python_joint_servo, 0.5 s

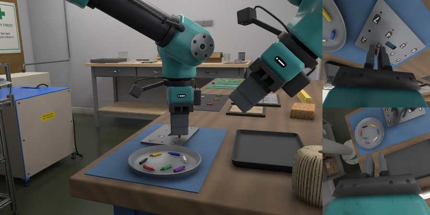R joints -2 46 72 24 71 77, 695 -172 131, -13 68 -73, 99 14 -5, 14. L joints -21 65 63 -22 62 163, 768 9 30, 0 0 -100, 76 65 0, 12. Camera 249 -349 224, 77 60 -22, 62 -79 -2
right.servo_j([-0.027, 0.800, 1.254, 0.423, 1.244, 1.336])
right.gripper.move(0.014)
left.servo_j([-0.358, 1.132, 1.095, -0.376, 1.077, 2.838])
left.gripper.move(0.012)

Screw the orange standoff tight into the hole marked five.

left.servo_j([-0.357, 1.136, 1.085, -0.370, 1.088, 2.191])
left.gripper.move(0.004)
